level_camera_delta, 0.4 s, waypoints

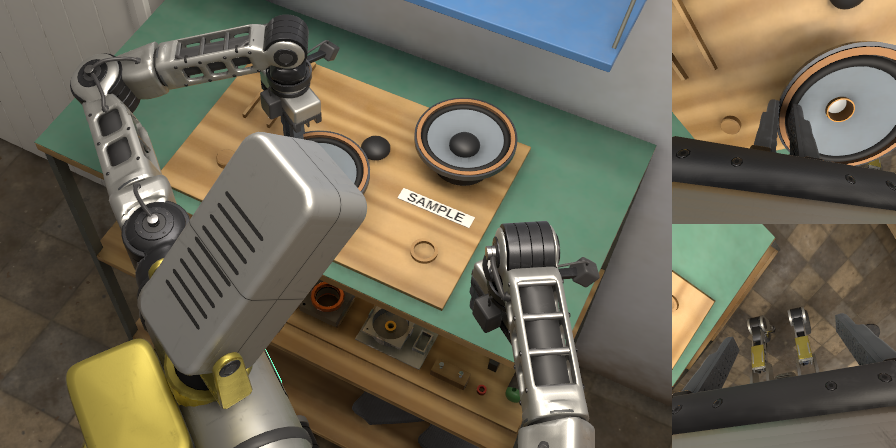R 184 1073 550, 0 100 0, 43 0 -90, 110. L -100 1183 982, -2 100 -1, 52 0 -85, 13. Base. Camera 1279, -2 83 56, 100 3 0

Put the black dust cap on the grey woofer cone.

R500500500 L502489501501500499499 B500500500
